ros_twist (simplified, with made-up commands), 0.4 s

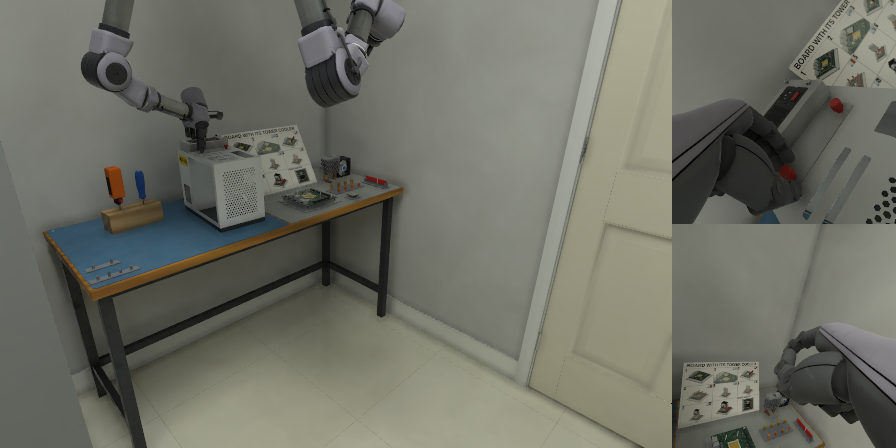R 418 -141 1331, 13 60 -79, 75 46 47, 0, tips 33 78 95, 26 110 121, 5 40 64, -11 38 58, -27 36 55. L 302 409 1024, 5 15 -99, -65 -74 -15, 19, tips 15 -29 125, 22 -64 125, 5 -62 125, -11 -40 66, -27 -38 59. Base. Camera -707 -829 1353, 78 50 -38, 54 -84 1

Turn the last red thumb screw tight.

right_twist: {linear: {x: 0.000, y: 0.000, z: 0.000}, angular: {x: 0.00, y: 0.00, z: 0.00}}
right_gripper: {position: 0.000}
right_thumb: {thumb_x: 0.000, thumb_y: 0.000, thumb_z: 0.000}
right_index: {index_x: 0.000, index_y: 0.000, index_z: 0.000}
right_middle: {middle_x: 0.000, middle_y: 0.000, middle_z: 0.000}
right_ring: {ring_x: 0.000, ring_y: 0.000, ring_z: 0.000}
right_little: {little_x: 0.000, little_y: 0.000, little_z: 0.000}
left_twist: {linear: {x: 0.001, y: 0.002, z: 0.001}, angular: {x: -0.12, y: -0.33, z: 2.04}}
left_gripper: {position: 0.020}
left_thumb: {thumb_x: 0.000, thumb_y: 0.000, thumb_z: 0.000}
left_index: {index_x: 0.000, index_y: 0.000, index_z: 0.000}
left_middle: {middle_x: 0.000, middle_y: 0.000, middle_z: 0.000}
left_ring: {ring_x: 0.000, ring_y: 0.000, ring_z: 0.000}
left_little: {little_x: 0.000, little_y: 0.000, little_z: 0.000}
cmd_vel: {linear: {x: 0.000, y: 0.000}, angular: {z: 0.000}}
